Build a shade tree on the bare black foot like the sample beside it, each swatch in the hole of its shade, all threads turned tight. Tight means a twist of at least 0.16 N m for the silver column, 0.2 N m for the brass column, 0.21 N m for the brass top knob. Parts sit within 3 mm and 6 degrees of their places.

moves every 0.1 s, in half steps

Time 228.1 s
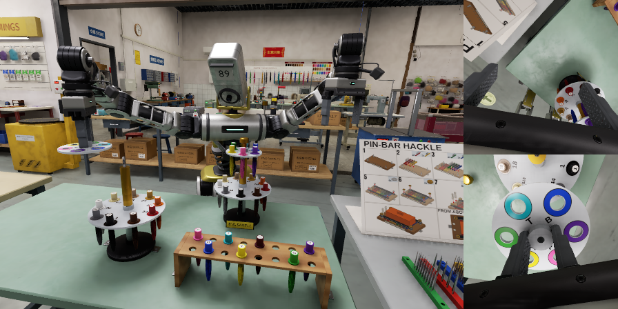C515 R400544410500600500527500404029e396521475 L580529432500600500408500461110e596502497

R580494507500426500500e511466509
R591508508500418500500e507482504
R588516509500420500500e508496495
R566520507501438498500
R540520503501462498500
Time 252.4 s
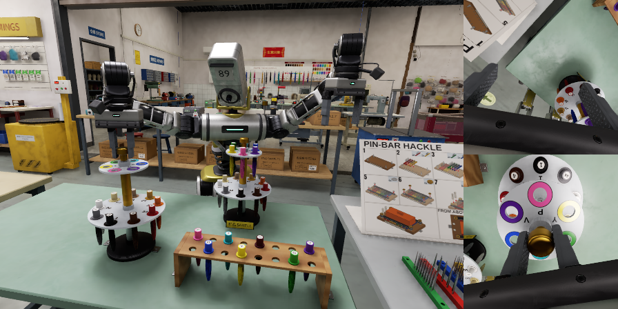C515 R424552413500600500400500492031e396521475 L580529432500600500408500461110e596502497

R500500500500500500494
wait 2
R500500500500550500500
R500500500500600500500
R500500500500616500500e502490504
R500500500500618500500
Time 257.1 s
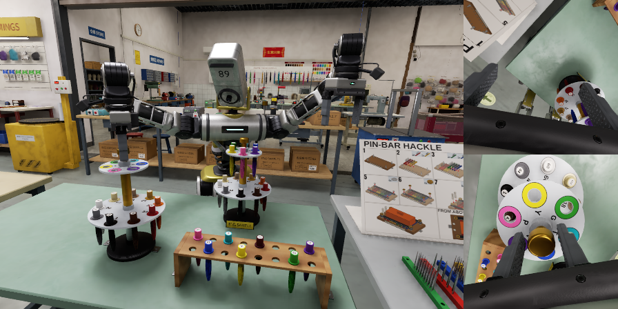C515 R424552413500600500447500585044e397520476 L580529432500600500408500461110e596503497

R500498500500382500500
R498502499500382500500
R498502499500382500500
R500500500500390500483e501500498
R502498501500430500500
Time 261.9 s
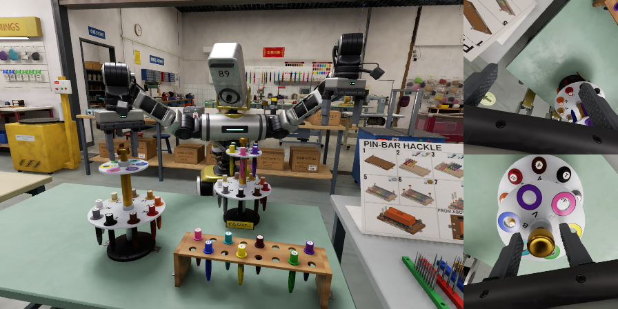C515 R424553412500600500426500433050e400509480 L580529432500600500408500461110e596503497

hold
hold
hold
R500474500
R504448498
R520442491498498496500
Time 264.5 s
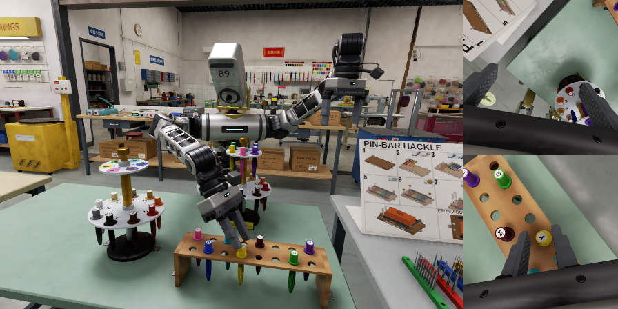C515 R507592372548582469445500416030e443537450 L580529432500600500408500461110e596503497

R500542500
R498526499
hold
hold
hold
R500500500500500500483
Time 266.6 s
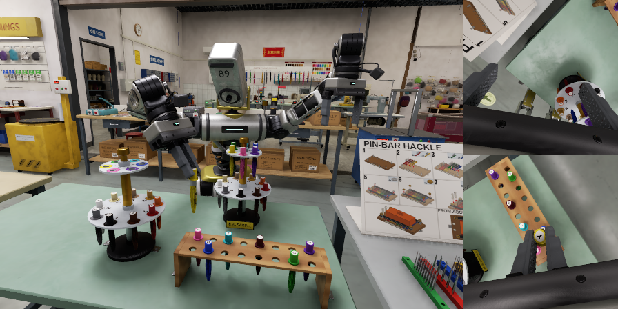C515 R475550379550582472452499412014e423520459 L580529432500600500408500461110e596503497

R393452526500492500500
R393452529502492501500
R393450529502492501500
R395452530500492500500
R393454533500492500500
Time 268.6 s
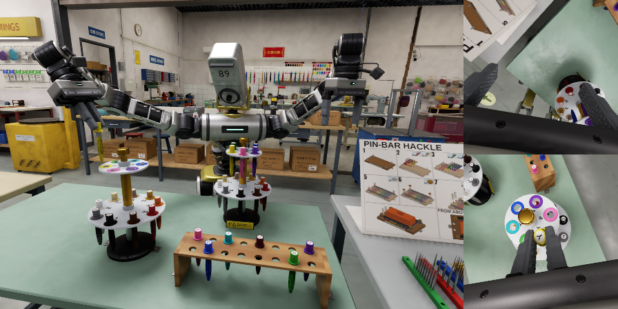C515 R412532409555582482469500405014e390519483 L580529432500600500408500461110e596502497

R524528491
R512540496
R504554498
R500568500
R500576500
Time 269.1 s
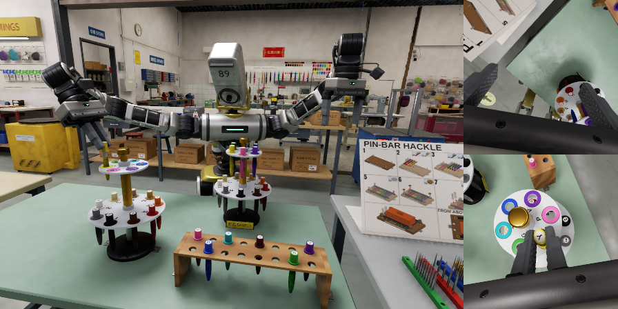C515 R414547408554582482469500405014e386526485 L580529432500600500408500461110e596502497

R500566500
R500548500
R501524498
R499508497
hold
R501500498
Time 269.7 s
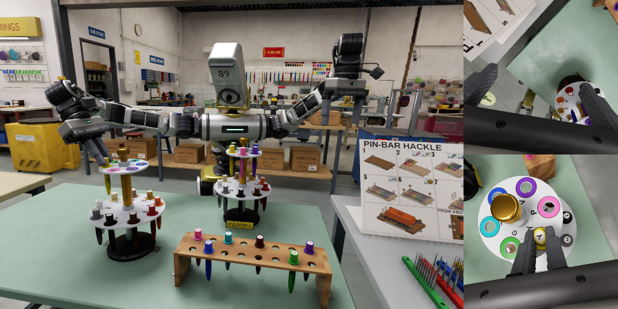C515 R414555408555582482469500405014e383530487 L580529432500600500408500461110e596502497

hold
hold
R501500498500500500515
hold
R500500500
hold
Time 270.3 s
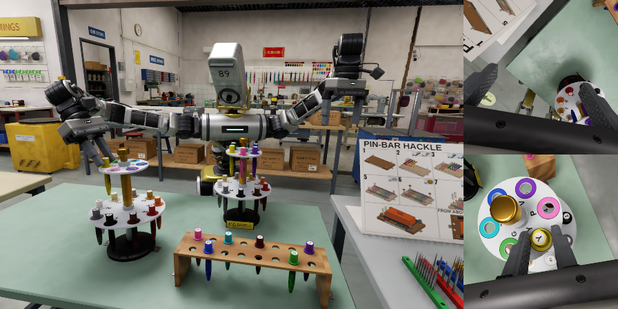C515 R414555408555582482469500405029e383530487 L580529432500600500408500461110e596502497

R499486502
R500462500
R501440498e517468492
R500430500
R495444501502500508500
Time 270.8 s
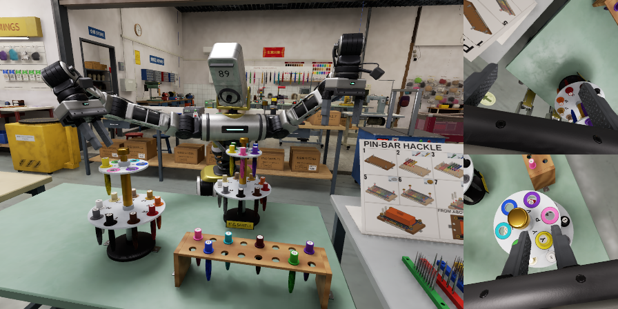C515 R414542408554582482469500405029e386525485 L580529432500600500408500461110e596503497

R485478498506500520500
R474506496511500532500
R465518495514500542500
R458520496516500547500
R456520495516500550500
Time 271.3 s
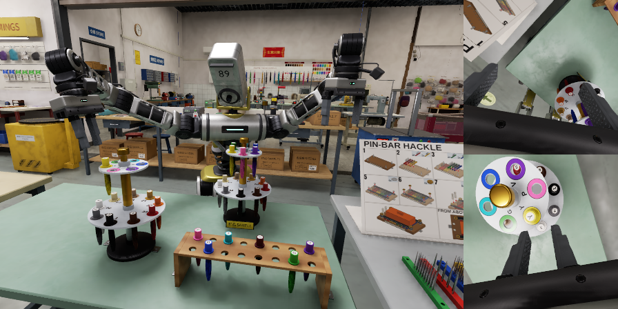C515 R405544407522597494469500405029e395517479 L580529432500600500408500461110e596503497

R462516498512500545500
R471512498510500534500
R480506497506500520500
hold
R500502500
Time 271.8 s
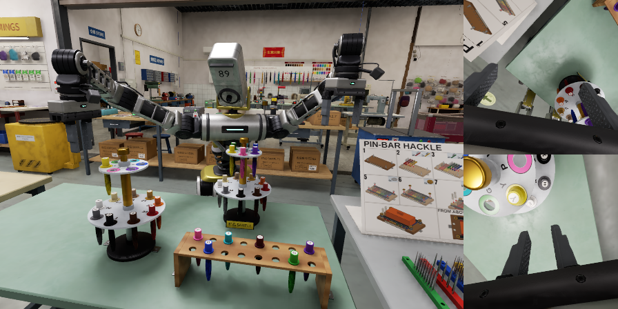C515 R400546407500600500469500405029e401515475 L580529432500600500408500461110e596503497

hold
hold
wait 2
B500500496
B499500488
B497500478
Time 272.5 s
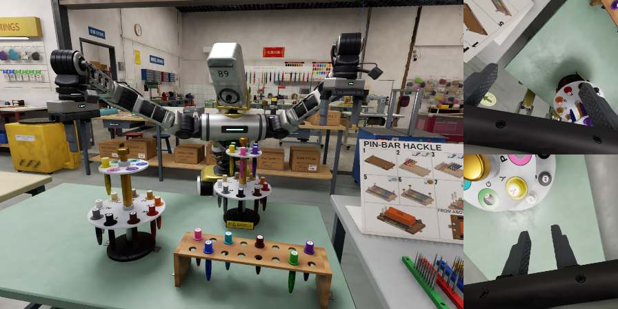C515 R397547409500600500467500406029e399515477 L578529431500600500407500463110e596503495

R497500501 B496500470
R496500502 L497500501 B496500462
L498500499 B495500454
R499500502500502500500 B494500447
B493501441
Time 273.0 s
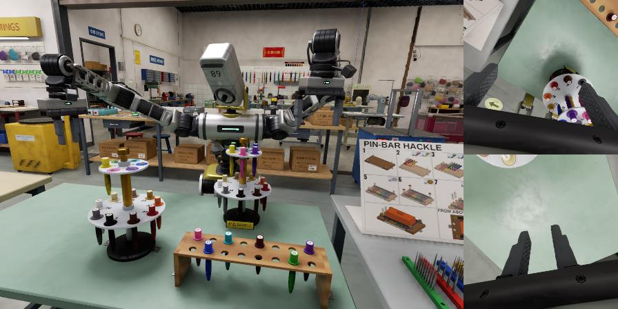C515 R374547432500600500451500413029e389515496 L557529422500600500402500480110e586503483

L498500499 B493501436
R500500500 L498500499 B493501431
B492500427
R499500502 B491500423
B491500421
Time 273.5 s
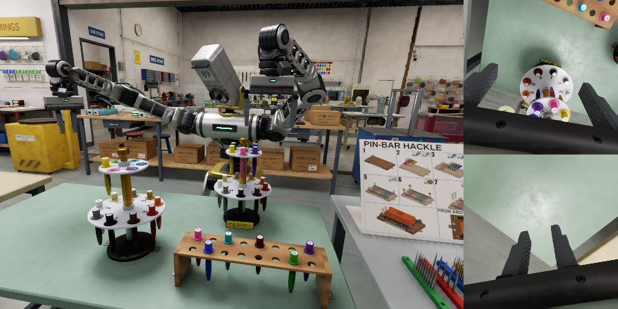C515 R348547475500600500428500430029e380515532 L520529415500600500400500508110e566502466

B491501420
B491501420
B491501420
B492501422
B492501424
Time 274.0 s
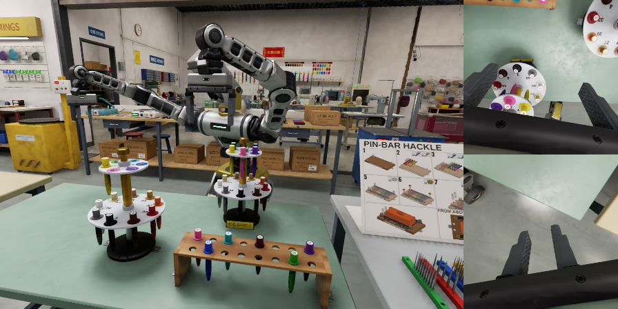C515 R334547529500600500411500455029e382515573 L480528419500600500407500537110e539502454

B492500428
B492500433
B493500438
B494501444
R499500497 B495501451
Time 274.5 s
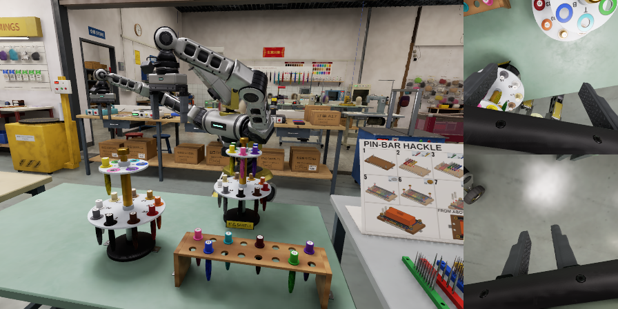C515 R335547573500600500402500478029e393515606 L451528431500600500419500558110e515502451

L501500498 B495500458
B496500466
R500500500 L503500499 B497500474
B498500482
R500500496 B499500491
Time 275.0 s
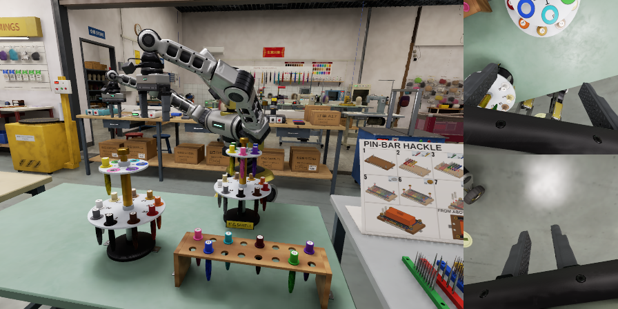C515 R339547591500600500401500488029e401515620 L439529439500600500426500567110e504503451

L500500500
hold
hold
hold
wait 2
R500496500 L500496500
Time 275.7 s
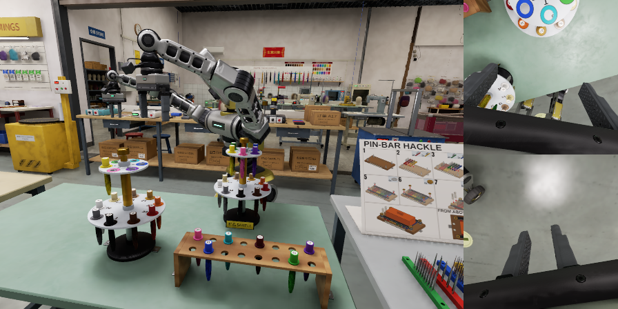C515 R339547591500600500401500488029e401515620 L439529439500600500426500567110e504503451

R500484500e500484500 L500484500e500484500
R500468500e500466500 L500468500e500466500
R500454500e501456498 L500454500e499458502
R500450500e500456496 L500450500e496456502
R500452500e499458497 L500454500e498456503
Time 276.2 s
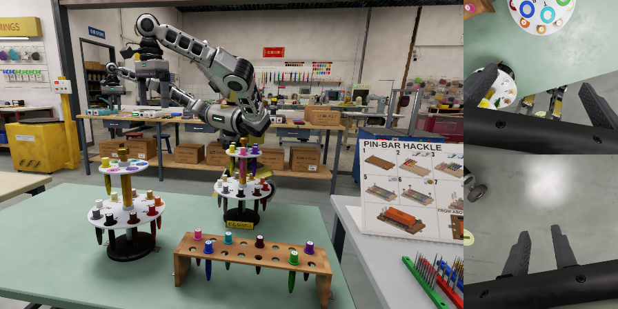C515 R339536591500600500401500488029e401506619 L439518439500600500426500567110e503494452

R500458500e499460497 L500458500e499458502
R500462500e500460500 L500460500e500462500
R500462500e500460500 L500462500e501462498
R500462500e499462502 L500464500e501462498
R500464500e499462502 L500464500e501462498
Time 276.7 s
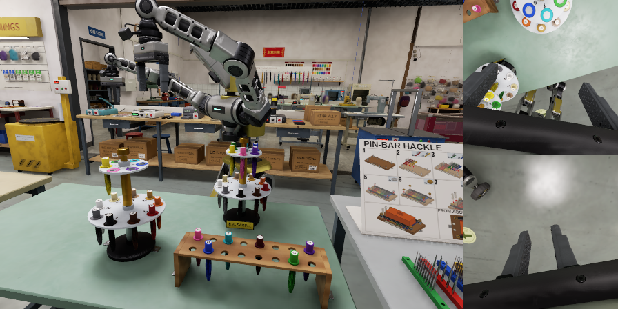C515 R339525591500600500401500488029e401495619 L439507439500600500426500567110e503483452

R500472500e499464506 L500470500e505464496
R500484500e500476507 L500484500e506476494
hold
hold
hold
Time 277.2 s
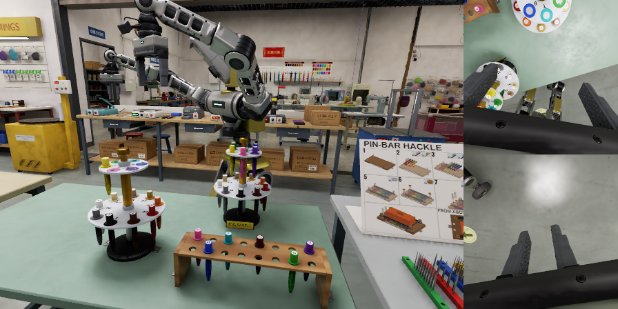C515 R339522591500600500401500488029e401490620 L439504439500600500426500567110e504478451

L500498500
L500500500
L508514491499498502500
L519534476496494502500
L530556458494488506500
L539576447491484506487
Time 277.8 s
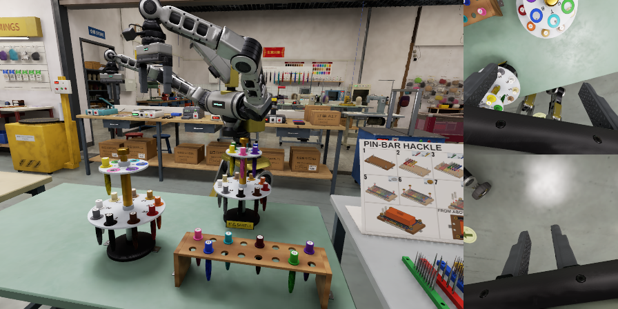C515 R339522591500600500401500488029e401490620 L443511434498600497422500563110e511481447

L545586441491482506500
L548590440491482506470e571542468
L549590439491482506500e568542476
L549588439489482507478
L546588439490482505500
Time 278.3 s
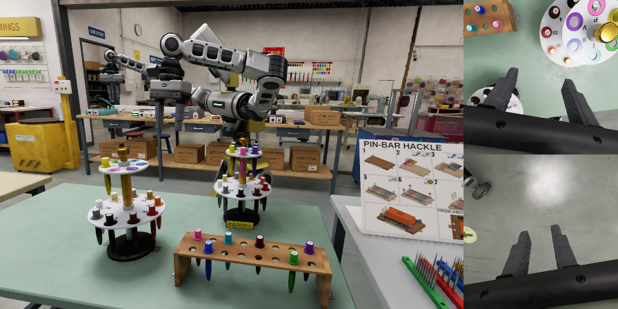C515 R339522591500600500401500488029e401490620 L456536417493599487413500549052e530494438

L546590439490482505479
L546590439488482504500
L549590439488482504500
L549588439488482504500
L548590440488482504500e539556498
